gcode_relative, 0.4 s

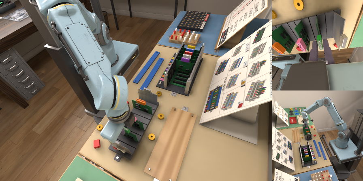R 436 -373 96, 0 4 -100, -1 -100 -4, 14. Base. Camera 629 -546 567, -37 53 -76, 88 46 -11

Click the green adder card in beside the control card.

G91 G1 X0.4 Y-0.1 Z-4.2
